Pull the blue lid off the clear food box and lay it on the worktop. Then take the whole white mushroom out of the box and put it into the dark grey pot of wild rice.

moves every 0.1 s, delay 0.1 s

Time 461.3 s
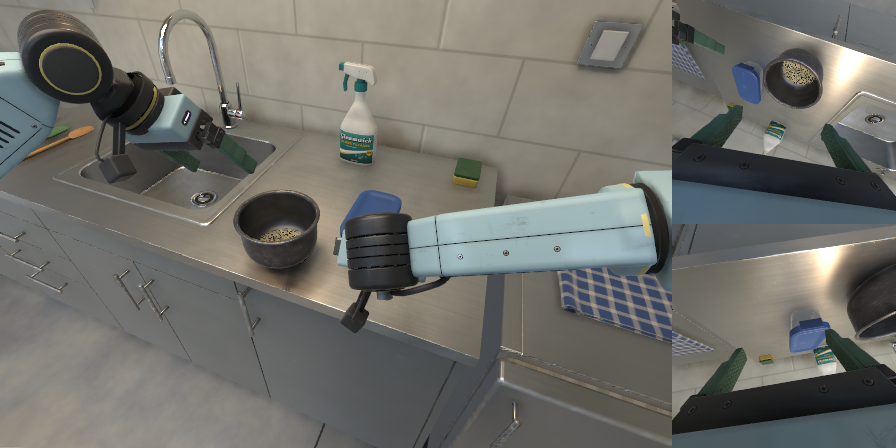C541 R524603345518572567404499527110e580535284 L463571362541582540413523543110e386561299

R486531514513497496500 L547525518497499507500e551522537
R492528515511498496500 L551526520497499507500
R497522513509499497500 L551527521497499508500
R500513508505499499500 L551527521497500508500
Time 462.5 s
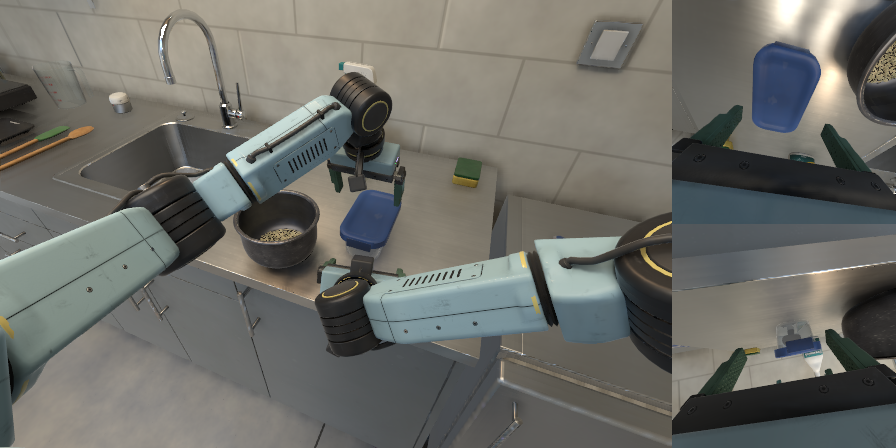C541 R518618353519555582403500522110e568549285 L521601386513595529408500540110e454569326

hold
hold
hold
hold
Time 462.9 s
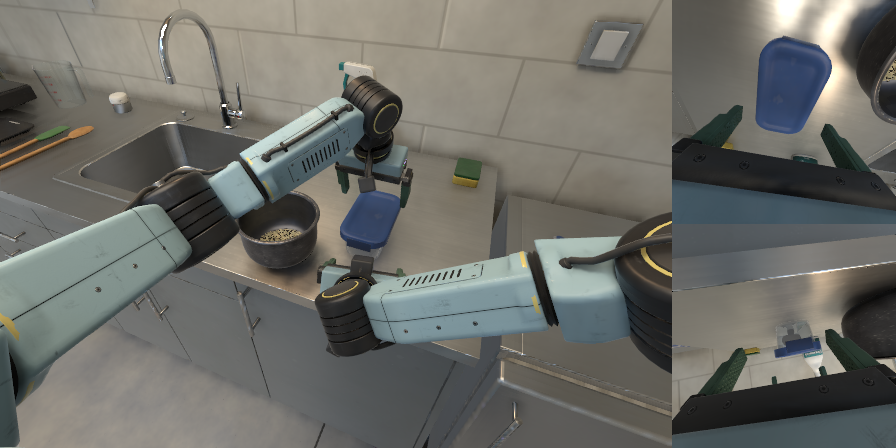C541 R518618353519555582403500522110e568549285 L523602386512595529408500539110e459568326

hold
L500501501
hold
L500500500
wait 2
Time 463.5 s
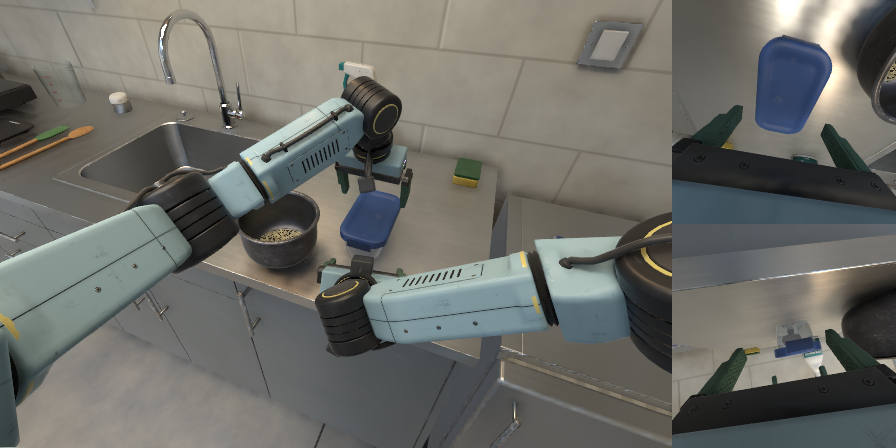C541 R518618353519555582403500522110e568549285 L523602387513595529408500539110e459568326

L500511501
L501521502
L501525501
L501523501
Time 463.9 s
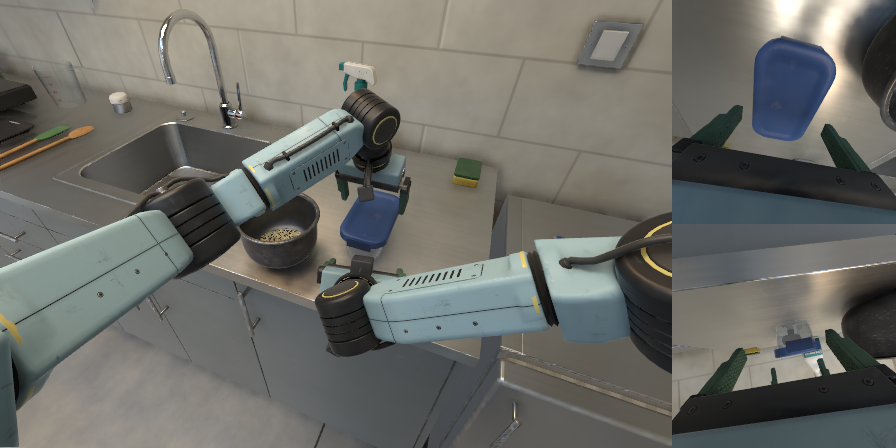C541 R518618353519555582403500522110e568549285 L523607387512595529408500539110e459569326

L501520500
L501515500500500500460
L500508500500500500460
L500503500500500500460
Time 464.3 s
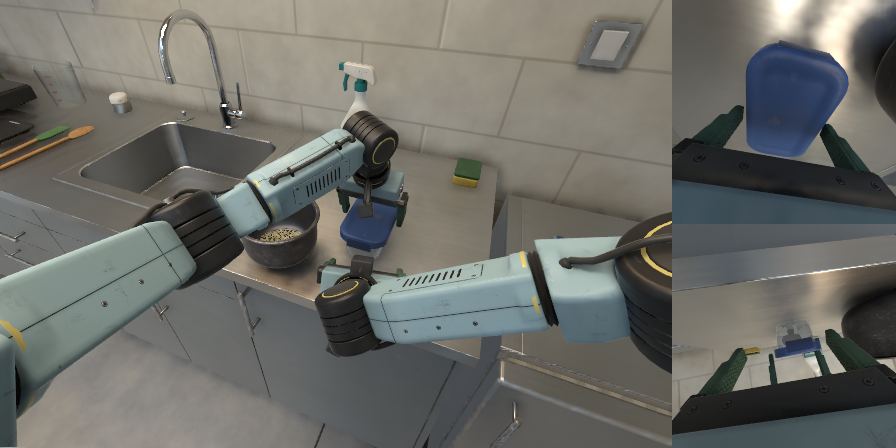C541 R518618353519555582403500522110e568549285 L524616387512595528408500539100e460572324

L500500500500500500490
L500500500500500500490
L500500500500500500490
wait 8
L501499496500498500500
R500502502 L501498493500495500500
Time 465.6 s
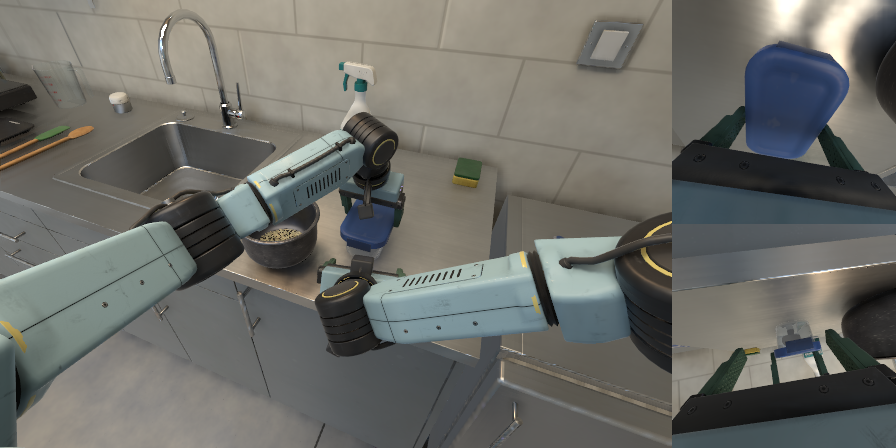C541 R518618353519555582403500522110e568549285 L524616387512595528408500539097e460573324

R503510511 L501498489500492500500
R506518521 L501499487500491500500
R508519528 L502500488500491500500
R508516530 L502501491500493500500
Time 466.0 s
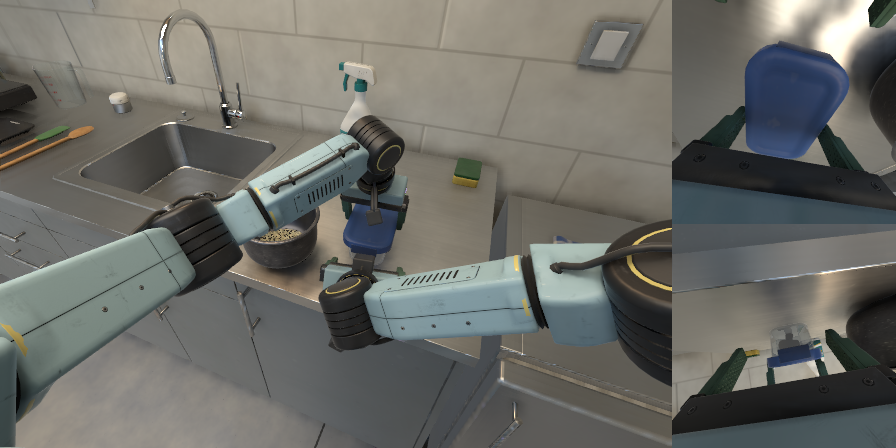C541 R520622357519555581403500523110e566552285 L524616383509595530404500529097e460575323

R506511527 L501501495500496500500
R505505521501500499460 L500500498
R502502512501500499460
R501501504500500500460
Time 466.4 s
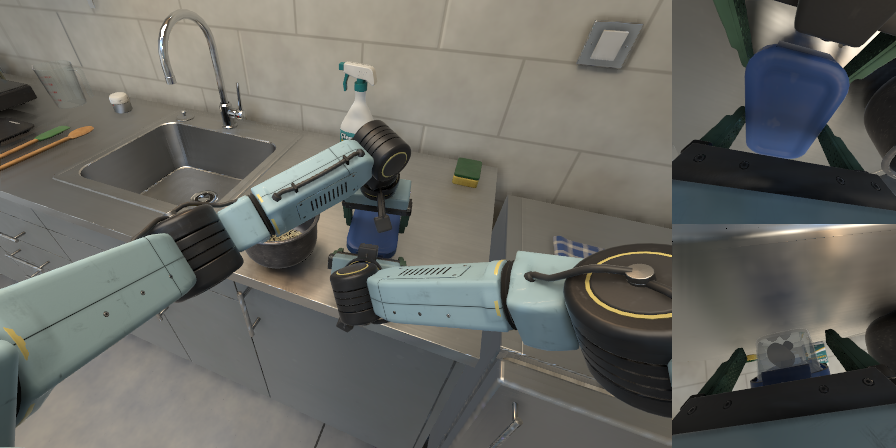C541 R523627369519554582403500523105e561557284 L525616380507595530403500523097e460576322

R500500500500500501460
R500499500500500500460
R500499500500500500490 L500500500
R500500500500500500490
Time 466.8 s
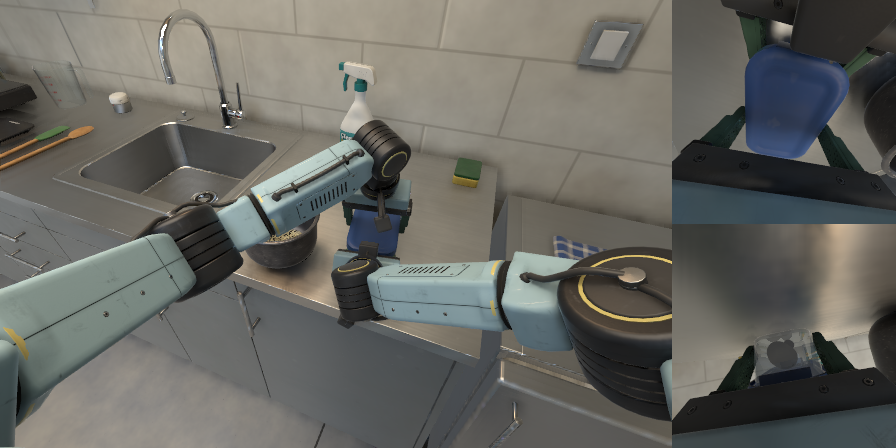C541 R523627370519554582403500523077e561558284 L525616380507595530403500523097e460576322

R500500500500500500490
hold
hold
hold
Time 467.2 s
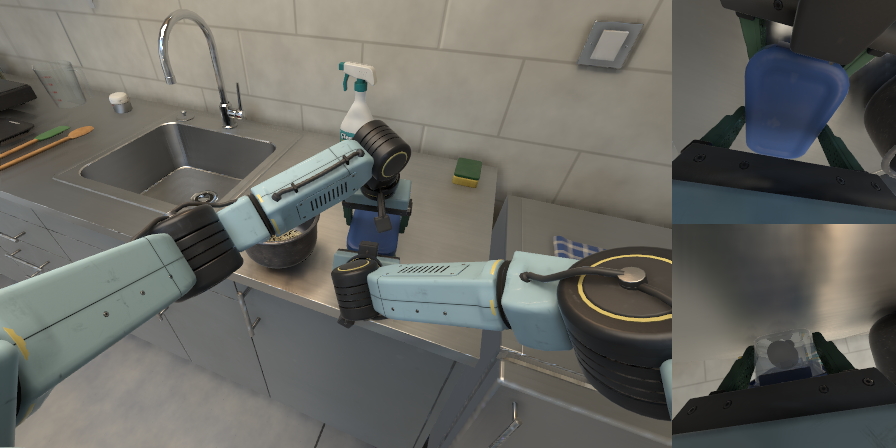C541 R523627370519554582403500523077e561558284 L525616380507595530403500523097e460576322

hold
L500496500
L500491500
L500485500
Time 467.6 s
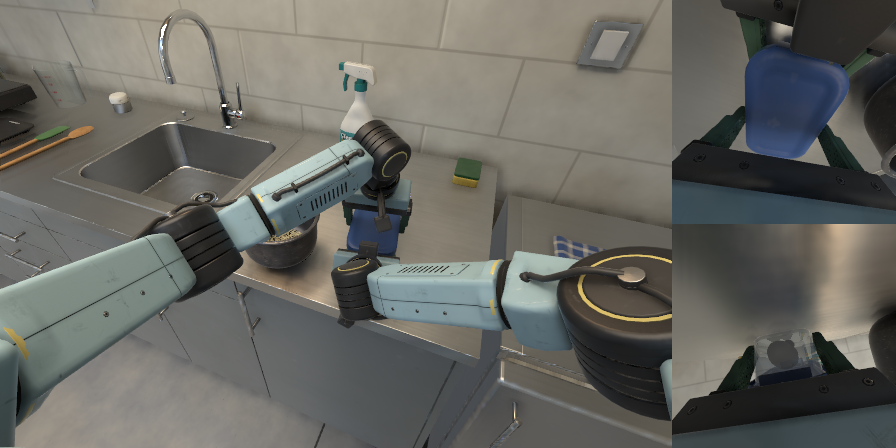C541 R523627370519554582403500523077e561558284 L525616380507595530403500523097e460576322

L500480501
L501479502
L501481503e502488506
L501488502
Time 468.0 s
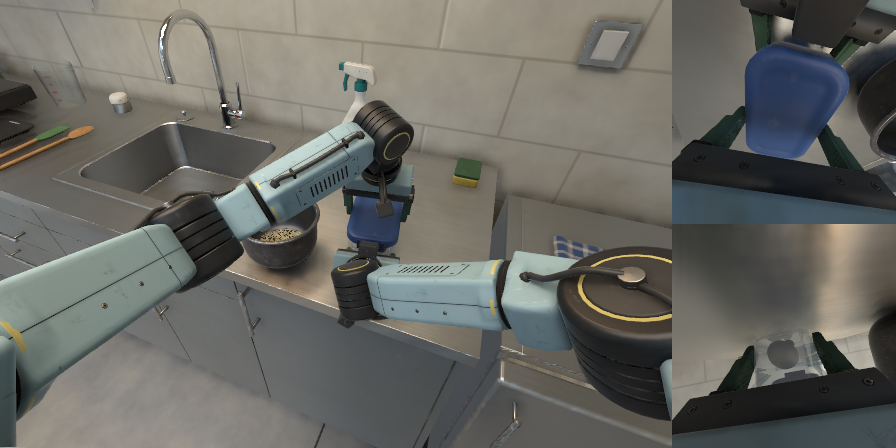C541 R523627370519554582403500523077e561558284 L525608381507595530403500523097e460573324

hold
hold
R500500500500500500533 L507490498
L517481494
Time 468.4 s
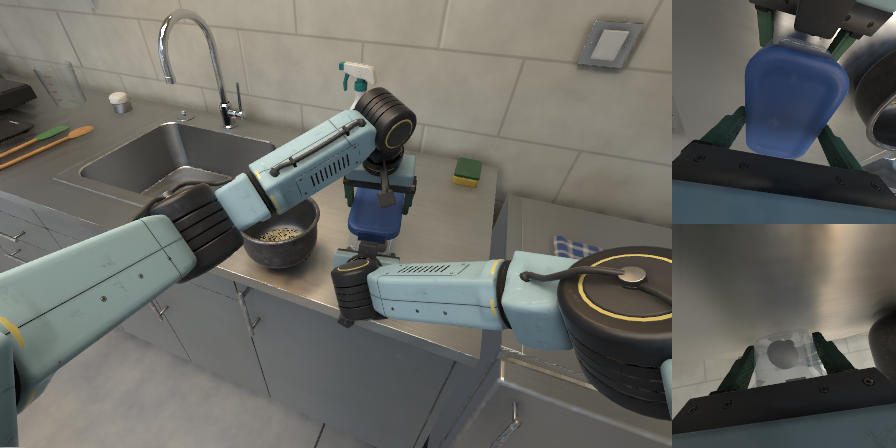C541 R523627370519554582403500523077e561558284 L525605381507595530403500523097e461571325

L532483489502500500500
R500500498 L545492485503500500500
R498498489 L554499482503500500500
R497495479 L554505482503500499500
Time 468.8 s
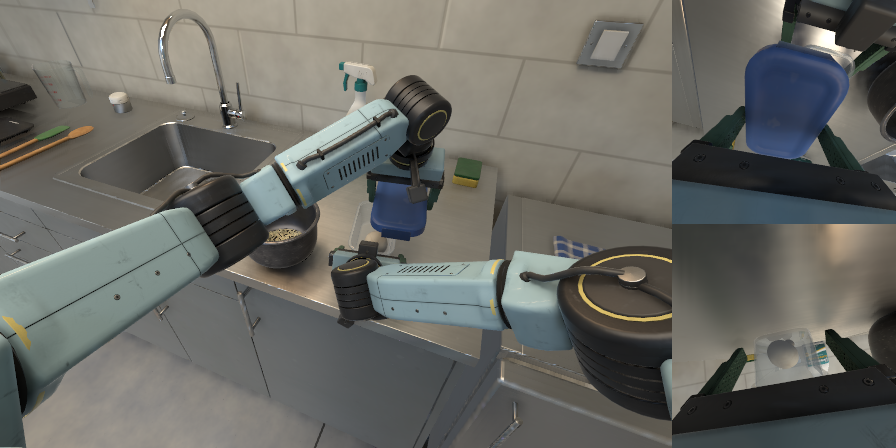C541 R523627370519554582403500523110e561558284 L538599377507594532403500523097e471567324

R498494467 L544522485503500499500
R500494459 L529539490
R506496457 L514547495
R511498460 L504545499
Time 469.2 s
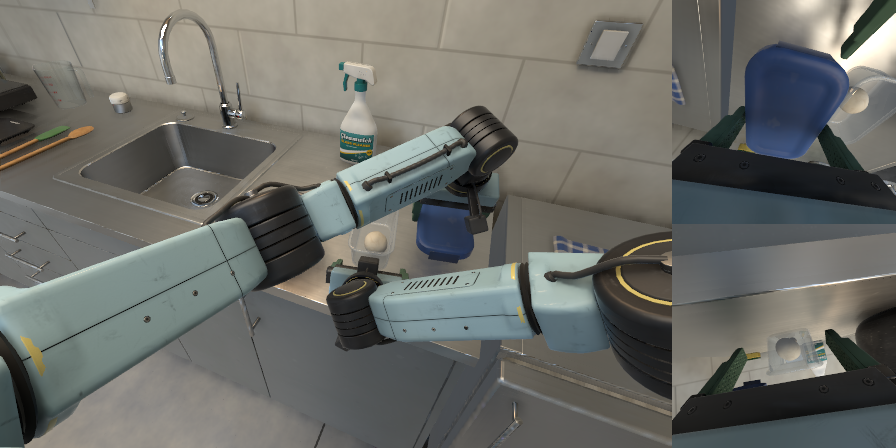C541 R522624356519554582403500523110e567554285 L557608371507593535403499522097e487567317

R512500467 L499537500
R510500476 L499527499
R505500488 L500518500
R502500496 L499513500
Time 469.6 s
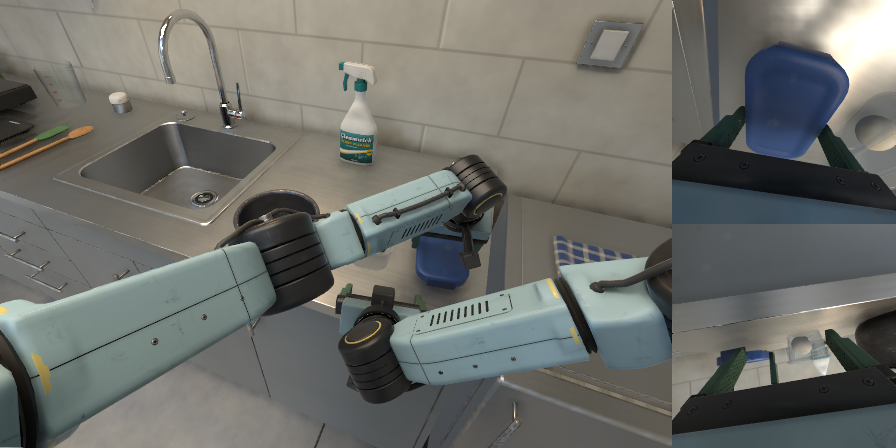C541 R526624342519554582403500522110e575551284 L558624370508593535403500523097e489572313

L499507500
hold
hold
hold
L500500501500500500513
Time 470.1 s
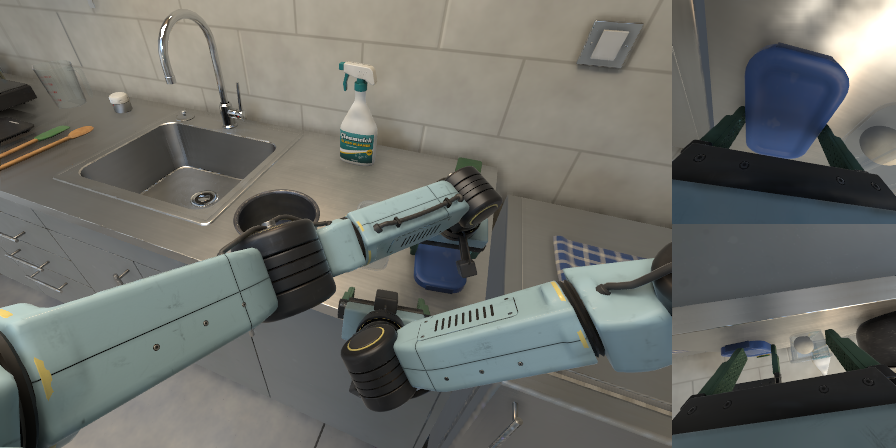C541 R527624341519554582403500523110e576551283 L558627370508593535403500523097e489573312

hold
hold
hold
L500492500500501500500
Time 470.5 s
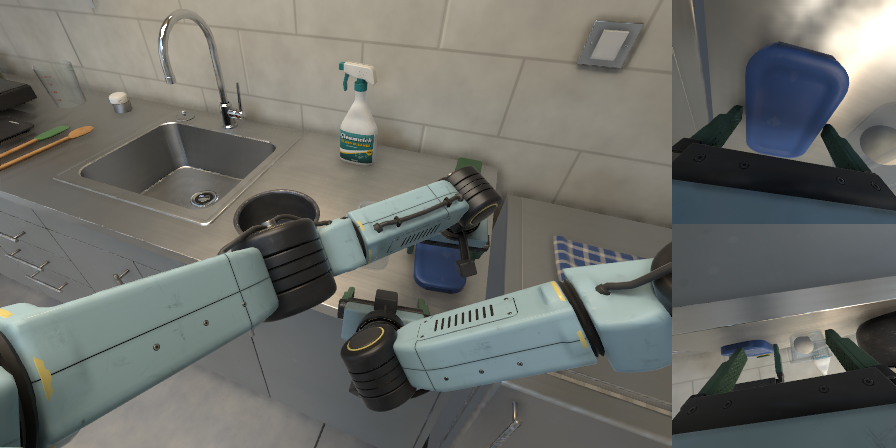C541 R527624341519554582403500523110e576551283 L558627370508593535403500523110e490572312

L499478500e493493508
L496465501500508502500
L491458502499520505500
L484459504497528507500
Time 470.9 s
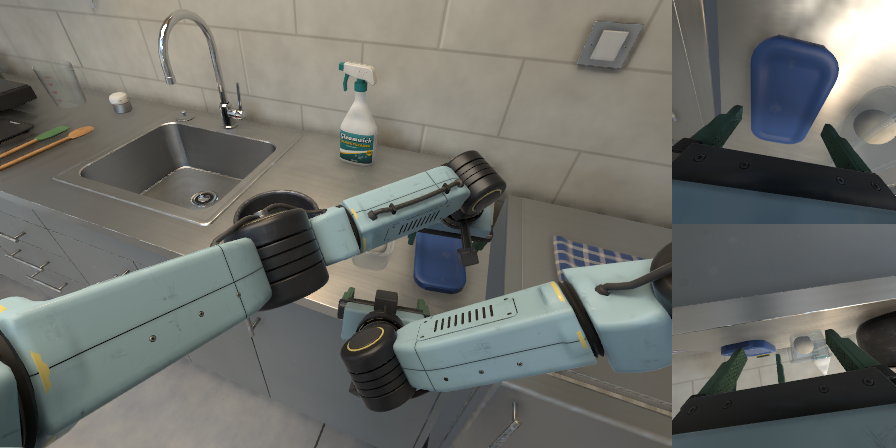C541 R527624341519554582403500523110e576551283 L557619370509593535404499528110e487570315

L479463506497532508500
L477473506497533508460
L476487506497533508460
L475498506497533508460
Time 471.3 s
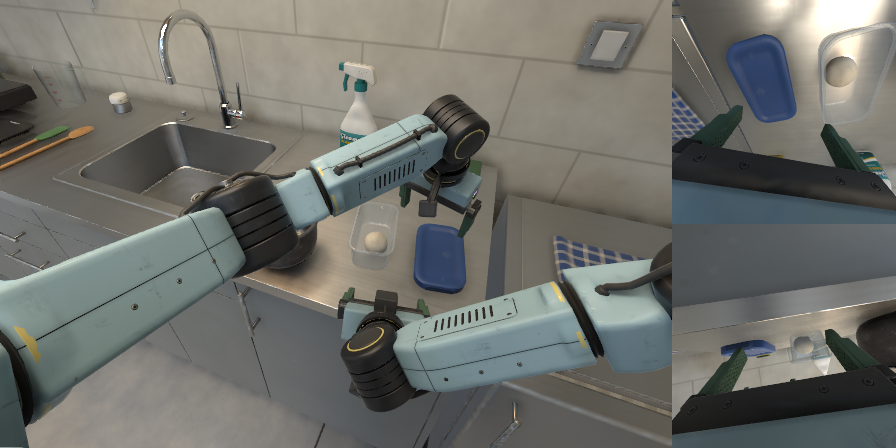C541 R527624341519554582403500523110e576551283 L549603372513595527427491567106e477565322

L473505507497534508500
L471507507497533508500
L470508507498533508500
L472508507498531508500
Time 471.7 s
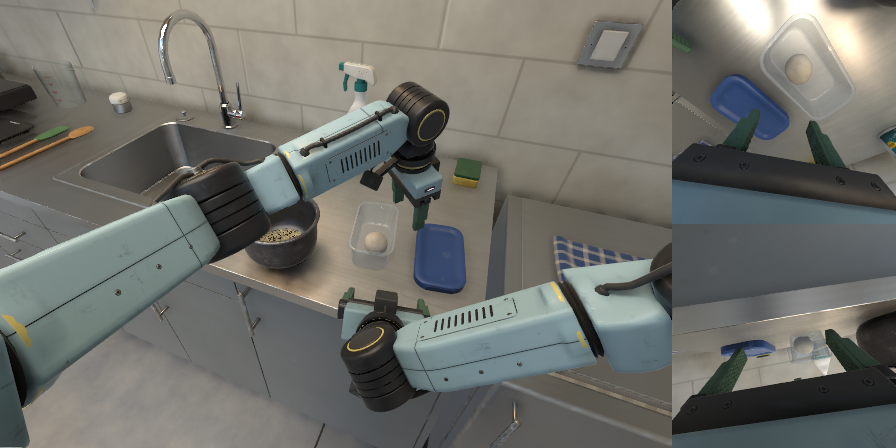C541 R527624341519554582403500523110e576551283 L537604375512598517470487595066e469563326

L475507506498528507500
L480506505498523506500
L484505504499518505500
L490503503499511503500
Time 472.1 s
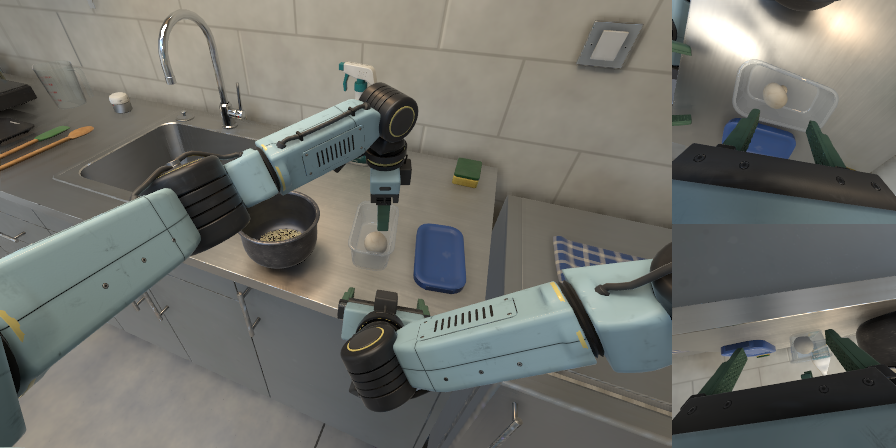C541 R527624341519554582403500523110e576551283 L526607378507599510513489599066e463562328

hold
hold
hold
hold
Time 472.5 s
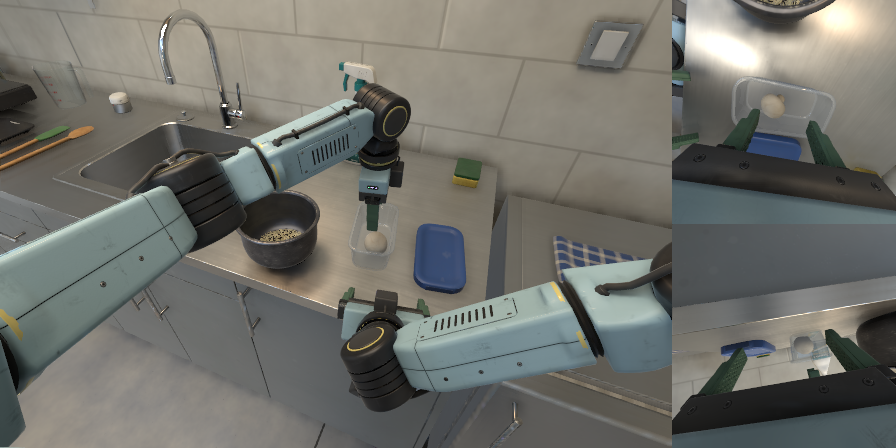C541 R527624341519554582403500523110e576551283 L524608379505599509523490597066e462562328

L502508494e496502500
L504517489
L503523490
L503526496
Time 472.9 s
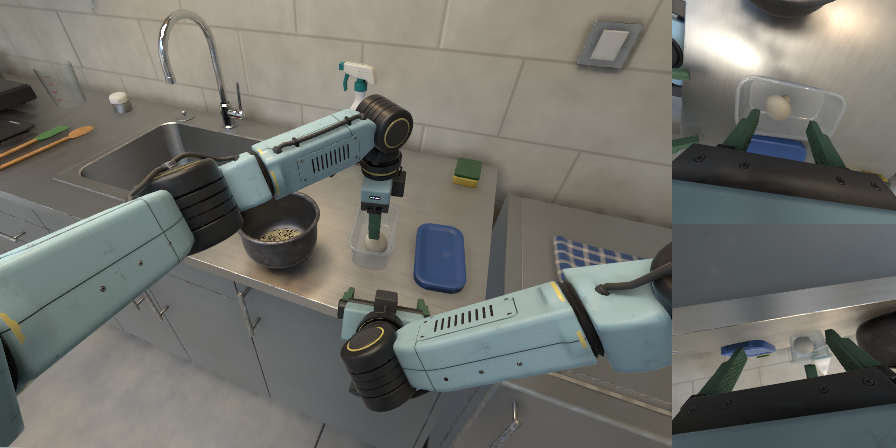C541 R527624341519554582403500523110e576551283 L525613376505599509523490597066e461563328

L502526500
L502525501
L501520502
L500516501500500500497
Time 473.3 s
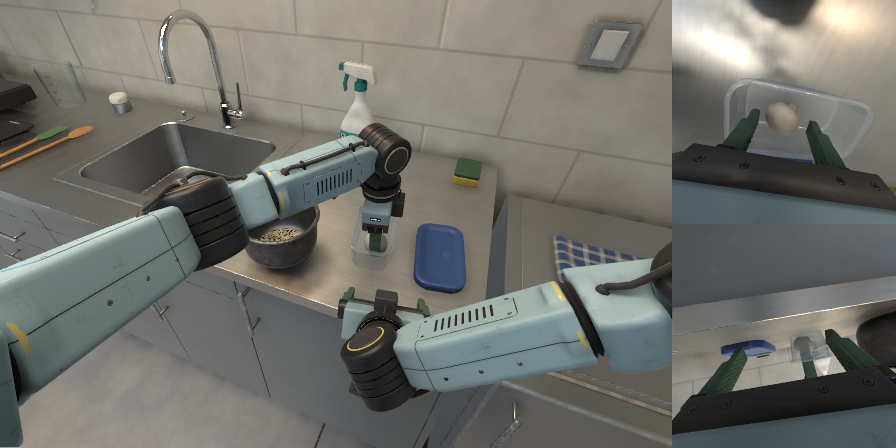C541 R527624341519554582403500523110e576551283 L526624376505599509522490597066e463568326

L500508500500500500496
L500502500500500500497
hold
L500500500501500500497
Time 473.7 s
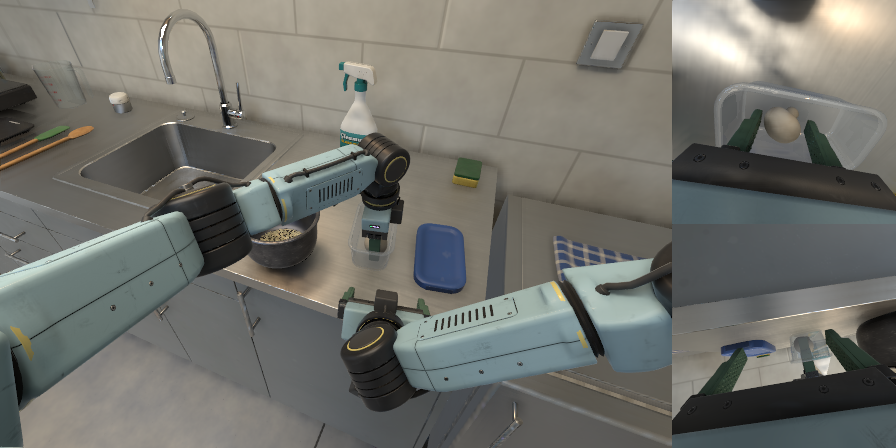C541 R527624341519554582403500523110e576551283 L526627376505599509522490597060e464569325

hold
L500500500500500500497
hold
L500500500500500500497
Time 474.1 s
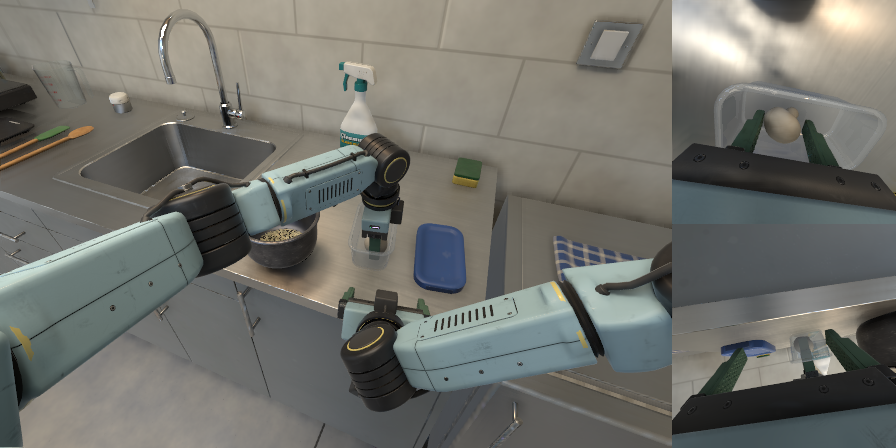C541 R527624341519554582403500523110e576551283 L526627376505599509522490597054e464569325

L500500500
L500500500500500500497
hold
L500500500500500500497
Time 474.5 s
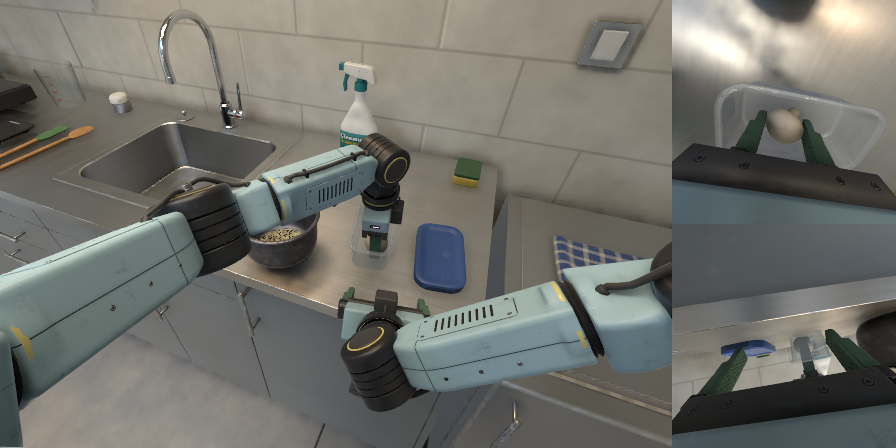C541 R527624341519554582403500523110e576551283 L526627376505599509522490597048e464569325

hold
L500500500500500500497
hold
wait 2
L500491499
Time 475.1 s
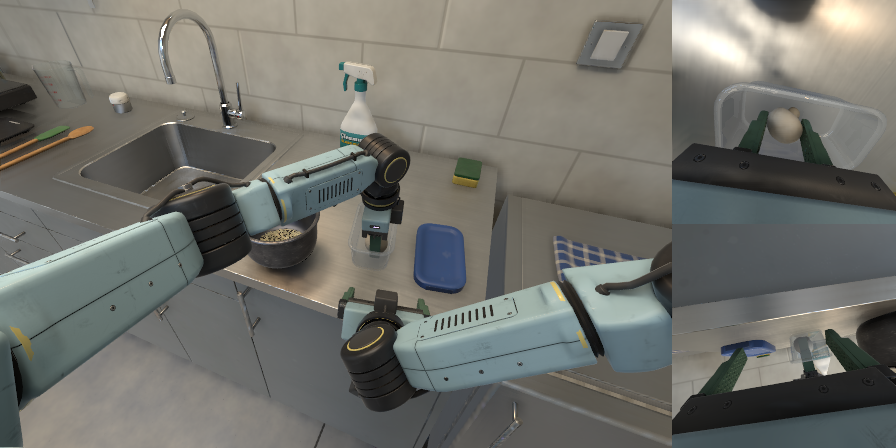C541 R527624341519554582403500523110e576551283 L526627376505599509522490597044e464569325

L499480499500500500497
L498469498500500500496
L498464497500500500508
L496460497
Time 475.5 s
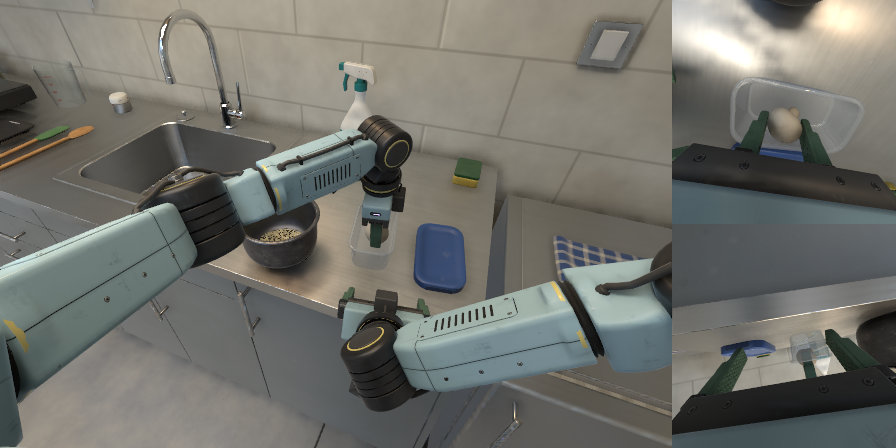C541 R527624341519554582403500523110e576551283 L525617375505599510523489597042e462567326

L494459498499500500508
L492464499
L493472500
L496485501
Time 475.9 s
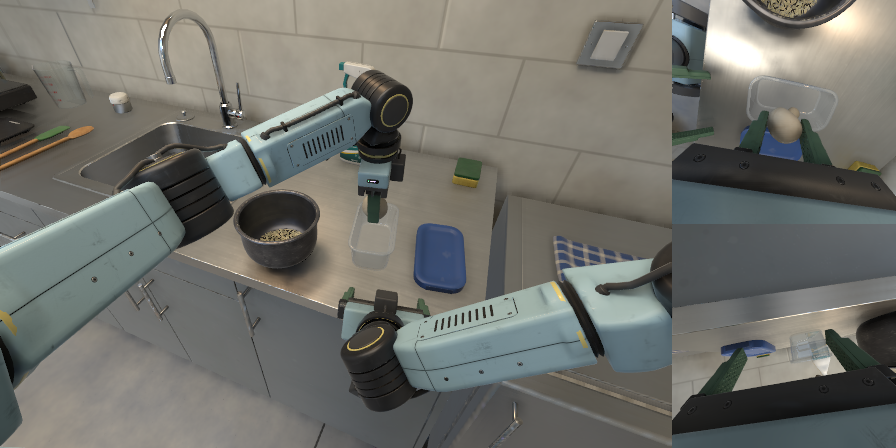C541 R527624341519554582403500523110e576551283 L523601374506599509523490597042e459561329

L499495500
L500500500
hold
hold
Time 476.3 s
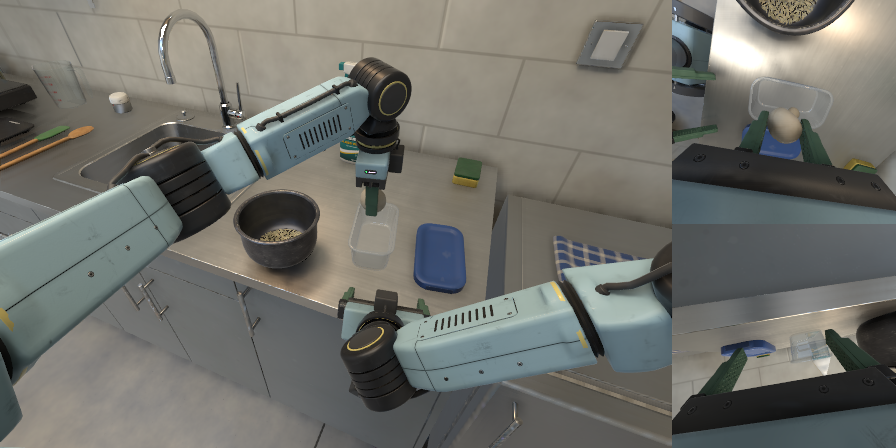C541 R527624341519554582403500523110e576551283 L522598374505599509523490597042e458559329

hold
L487499501
L471497501498500501500
L457496502497500502500
L449495503497500502500
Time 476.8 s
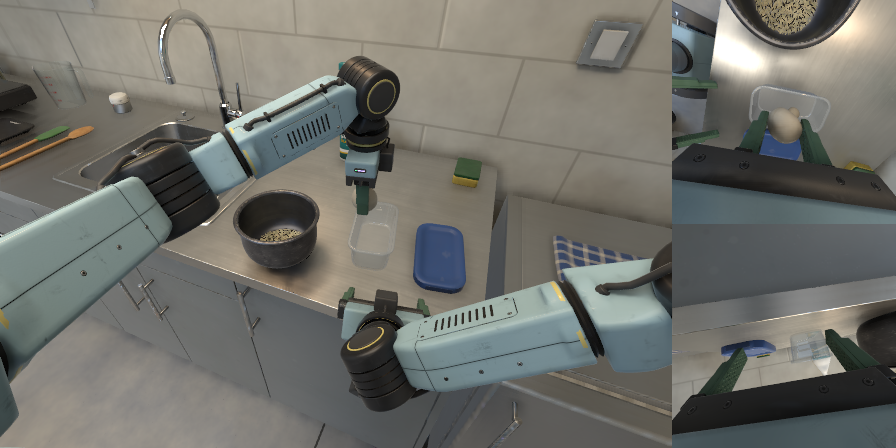C541 R526624341519554582403500523110e576551283 L516597375505600508523491597042e452560330

L443495504496500502500e457497498
L441496504495500502500e457494496
L445499503496500502500
L452503502497500502500
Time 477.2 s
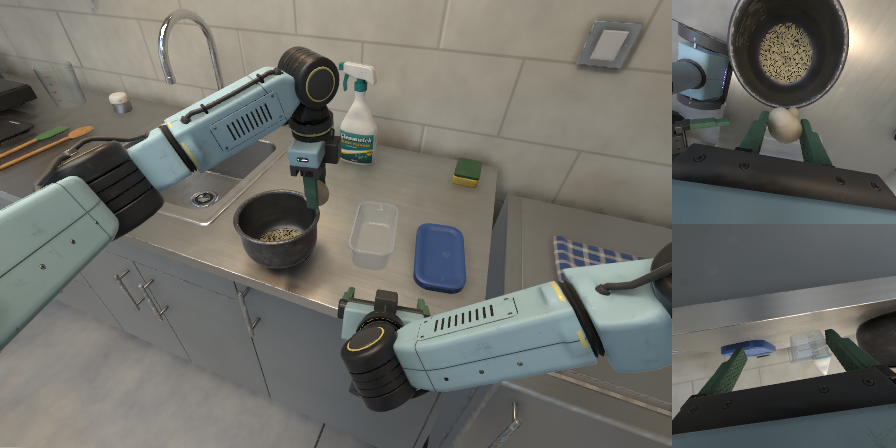C541 R527624341519554582403500523110e576551283 L492595376502600503523497597042e435559329

L464508502
L476510502
L488507501
hold
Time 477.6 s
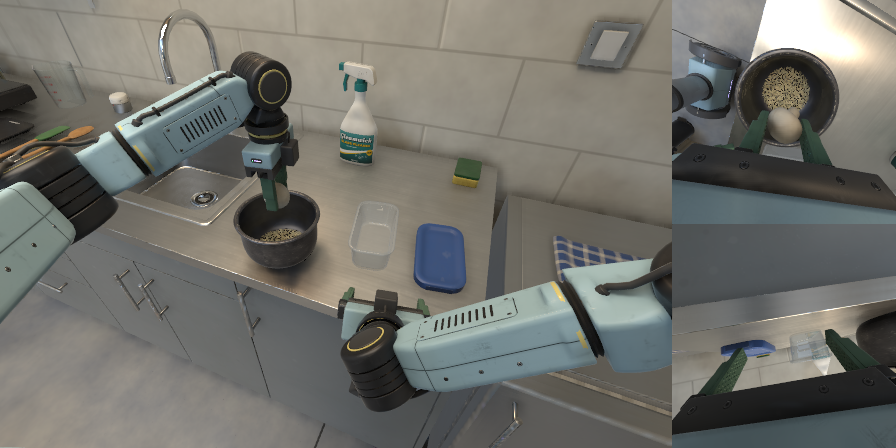C541 R527624341519554582403500523110e576551283 L476598377500600500523500597042e424559326

hold
hold
L499515501
L498531502
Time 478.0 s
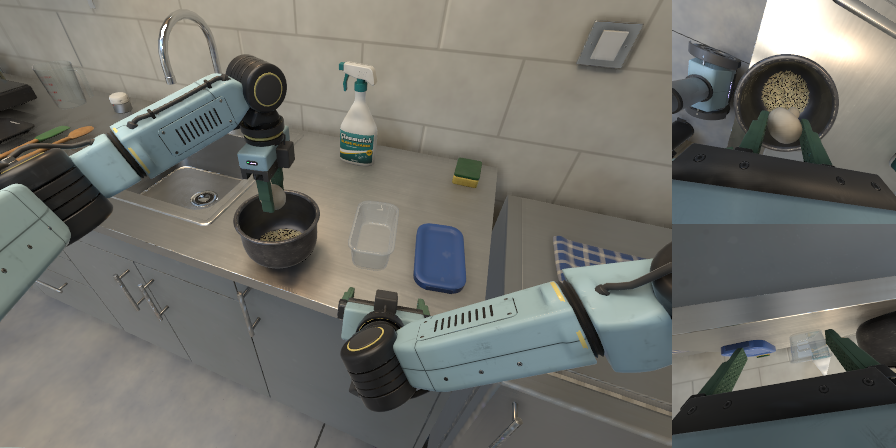C541 R527624341519554582403500523110e576551283 L475599377500600500523500597042e423559326

L498542502
L498545501
L499541500
L500532500
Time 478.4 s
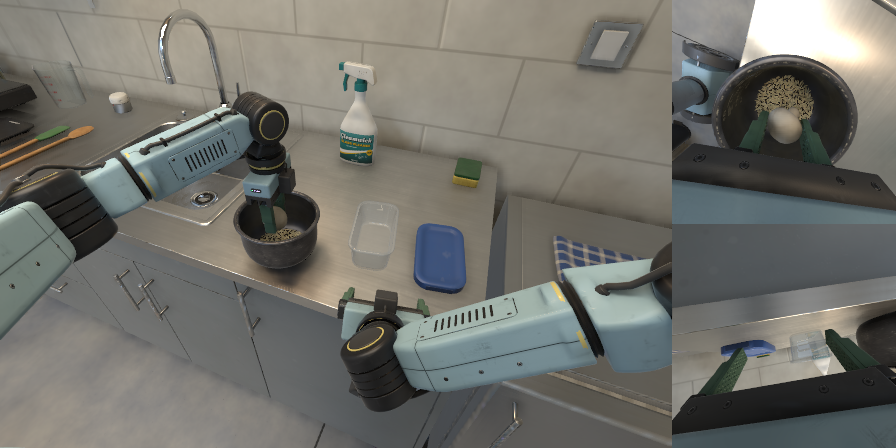C541 R527624341519554582403500523110e576551283 L474613378500600500523500597042e423566324

L500522500
L500514500
L500507500
hold
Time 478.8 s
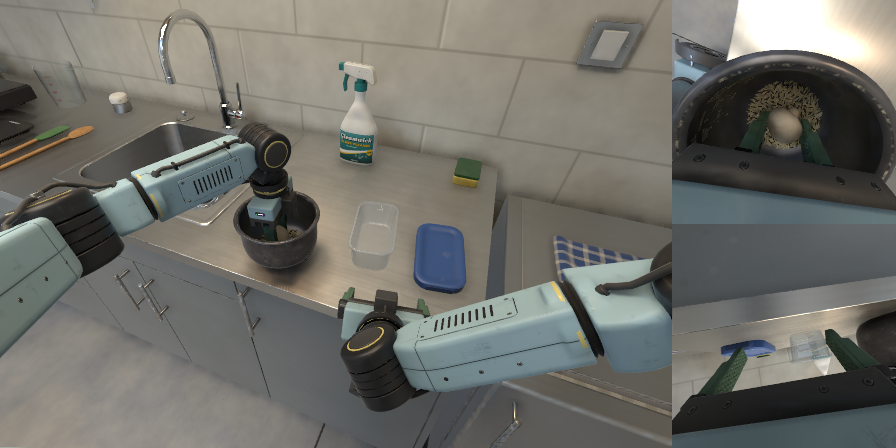C541 R527624341519554582403500523110e576551283 L474625378500600500523500597042e424570322

hold
hold
hold
L500500500500500500522
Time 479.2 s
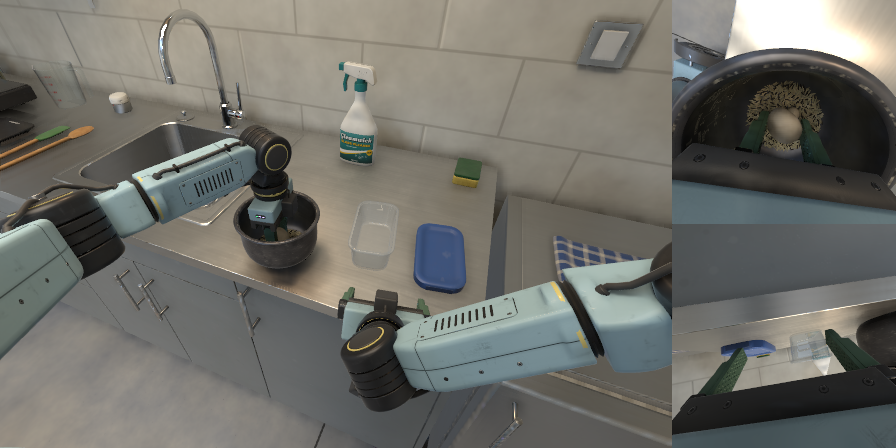C541 R527624341519554582403500523110e576551283 L474626378500600500523500597042e424570322

hold
hold
hold
L500495500
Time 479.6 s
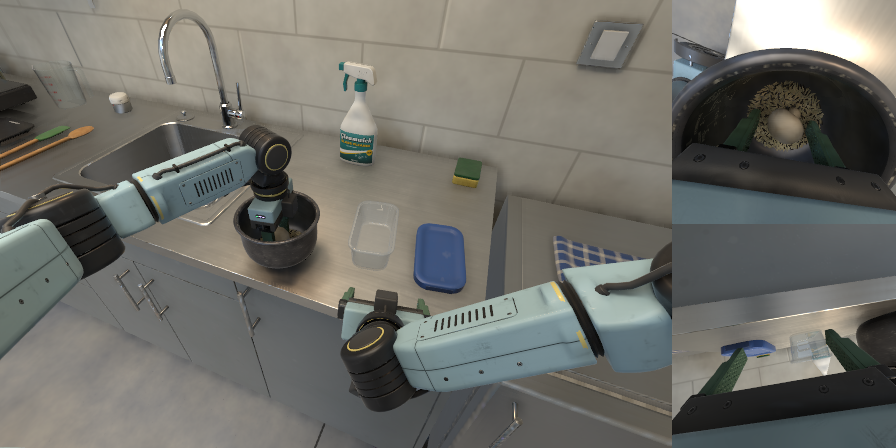C541 R527624341519554582403500523110e576551283 L474626378500600500523500597064e424570322

L500486500
L500475500
L500466500
L500458500
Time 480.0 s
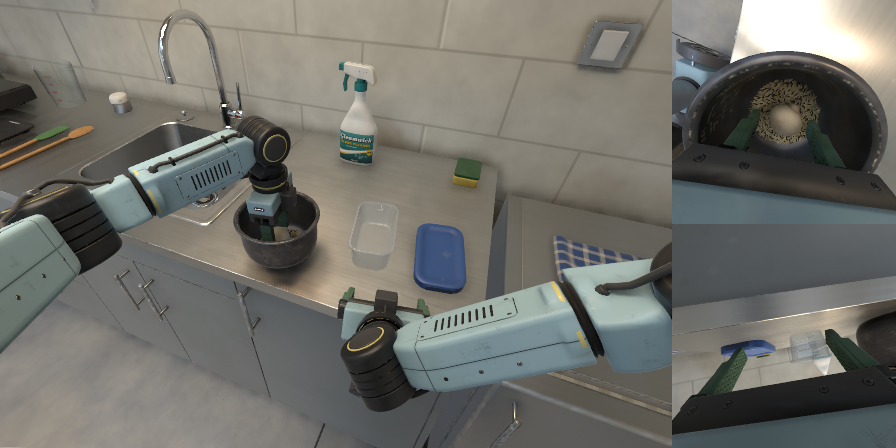C541 R527624341519554582403500523110e576551283 L474621378500600500523500597064e424568323

L500452498
L499452495
L498457492e494481504
L498466491e492480503
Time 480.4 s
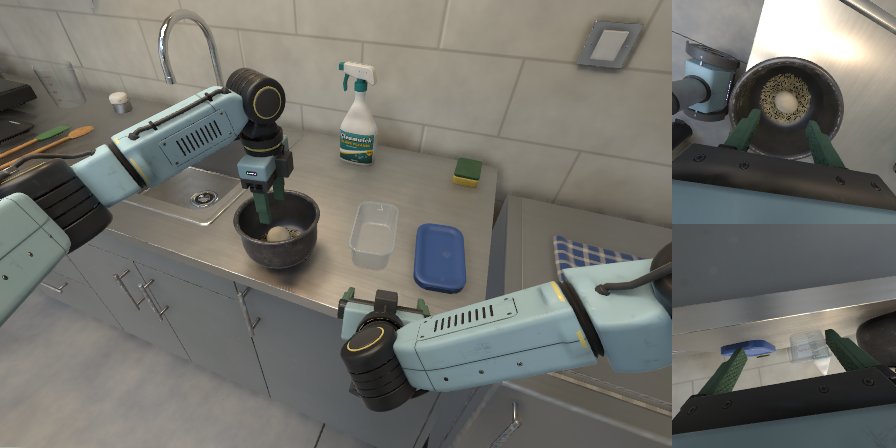C541 R527624341519554582403500523110e576551283 L474601377500600501523499597064e422561325

L499475491e492481502
L499484494e494486501
L499492497e497491501
hold
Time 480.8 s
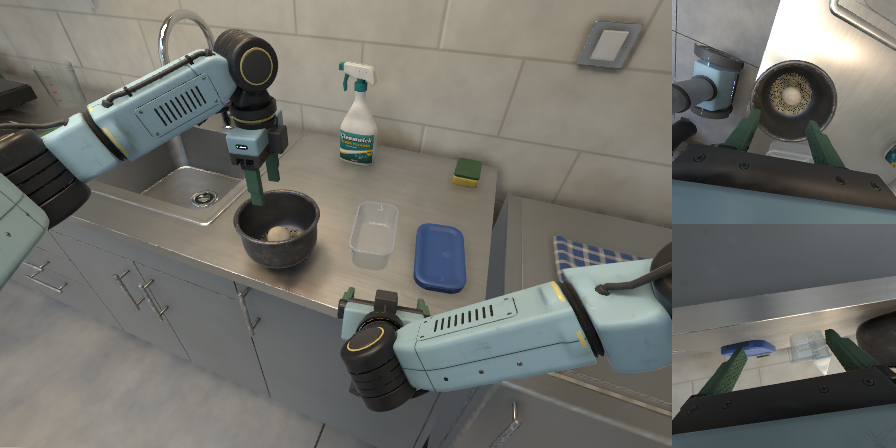C541 R527624341519554582403500523110e576551283 L473589374500600501523499597064e419553326

hold
hold
hold
hold
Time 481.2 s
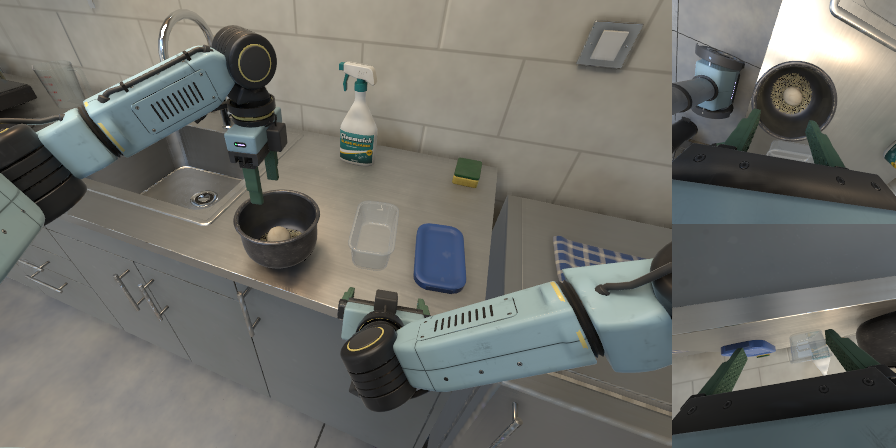C541 R527624341519554582403500523110e576551283 L473589373500600500523500597064e418553326

hold
hold
hold
hold
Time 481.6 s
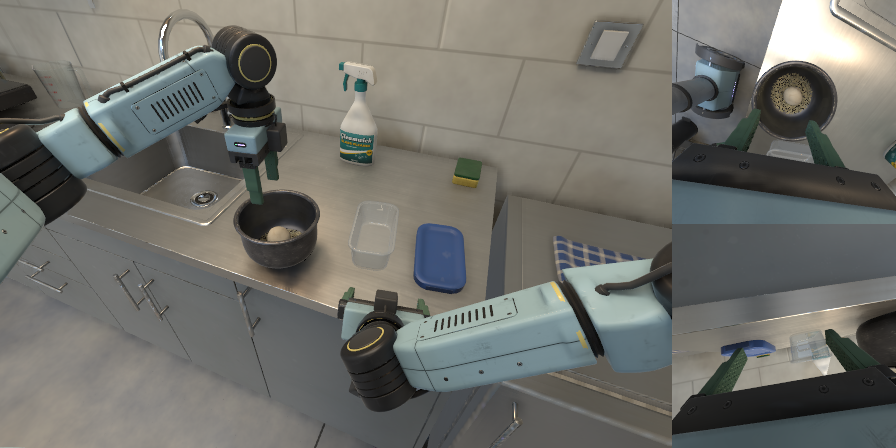C541 R527624341519554582403500523110e576551283 L473589373500600500523500597064e418553326

hold
hold
hold
hold
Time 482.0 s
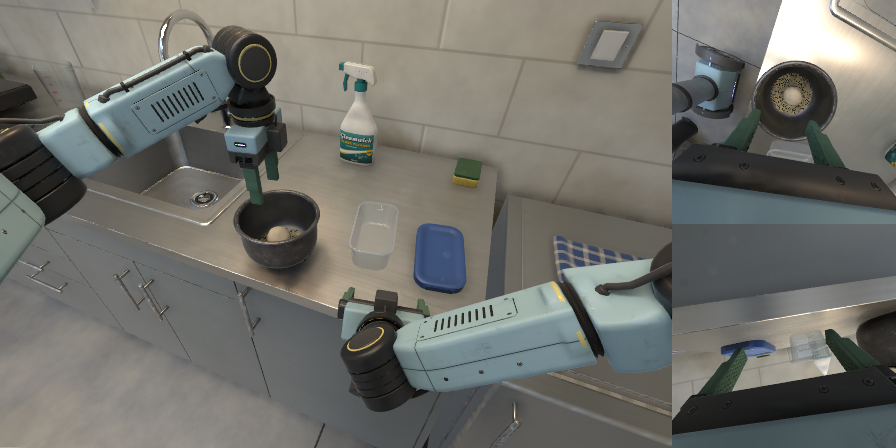C541 R527624341519554582403500523110e576551283 L473589373500600500523500597064e418553326

hold
hold
hold
hold
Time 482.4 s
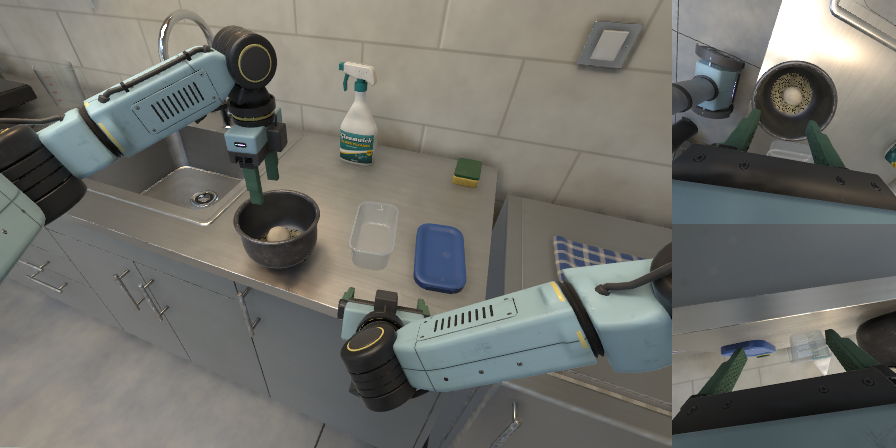C541 R527624341519554582403500523110e576551283 L473589373500600500523500597064e418553326

hold
hold
hold
hold
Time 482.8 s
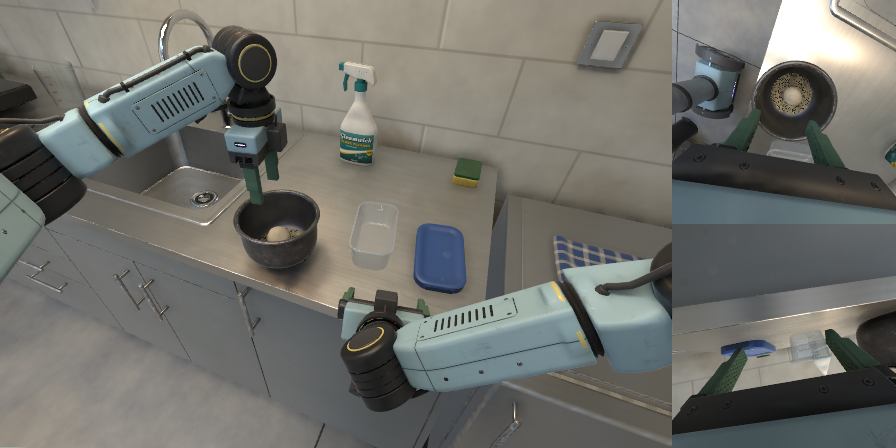C541 R527624341519554582403500523110e576551283 L473589373500600500523500597064e418553326

done
